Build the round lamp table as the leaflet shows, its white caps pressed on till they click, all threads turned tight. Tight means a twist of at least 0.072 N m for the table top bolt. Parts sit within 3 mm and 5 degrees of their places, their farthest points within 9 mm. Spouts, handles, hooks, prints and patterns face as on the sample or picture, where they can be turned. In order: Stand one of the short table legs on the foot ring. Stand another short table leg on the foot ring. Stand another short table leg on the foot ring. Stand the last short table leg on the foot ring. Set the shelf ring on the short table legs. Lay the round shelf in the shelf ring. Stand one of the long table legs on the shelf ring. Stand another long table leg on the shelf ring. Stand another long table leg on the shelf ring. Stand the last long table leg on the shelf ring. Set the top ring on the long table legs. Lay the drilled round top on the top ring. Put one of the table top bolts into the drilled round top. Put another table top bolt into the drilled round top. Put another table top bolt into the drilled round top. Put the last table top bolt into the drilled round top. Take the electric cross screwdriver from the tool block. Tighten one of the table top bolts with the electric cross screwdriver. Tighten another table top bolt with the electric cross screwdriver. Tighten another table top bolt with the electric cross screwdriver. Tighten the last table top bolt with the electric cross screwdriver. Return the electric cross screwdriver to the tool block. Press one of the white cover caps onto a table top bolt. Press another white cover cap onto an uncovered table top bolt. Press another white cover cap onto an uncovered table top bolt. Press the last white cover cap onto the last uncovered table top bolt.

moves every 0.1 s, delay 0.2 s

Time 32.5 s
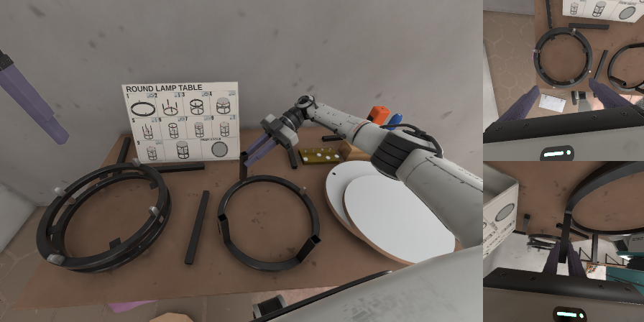C547 R502610347425548455551500414020e579564309 L407552302500600500596500528128e379508237 E483547

R499522499
R499523499
R499523499
R499523498
hold
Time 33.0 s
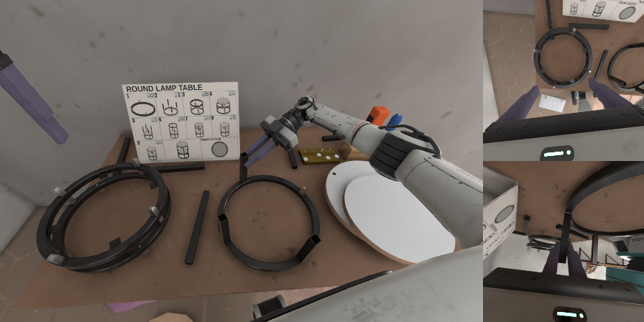C547 R502611347425548455551500414020e578564309 L407551302500600500596500528128e379508238 E483547

hold
hold
R499510499
R499503499501500498521
R499501499501500498500
hold
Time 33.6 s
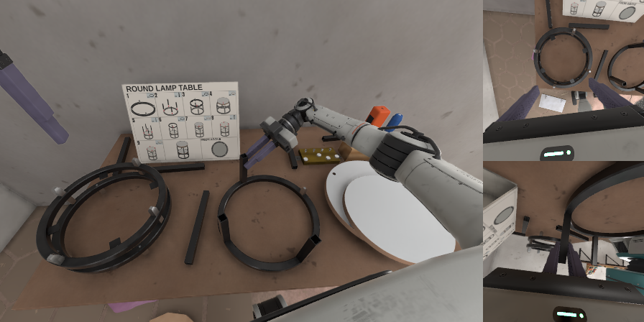C547 R502612347425549455551500414020e580564308 L407551302500600500596500528128e379508237 E483547

hold
R501500500
R503498502
R505495504
R509491506
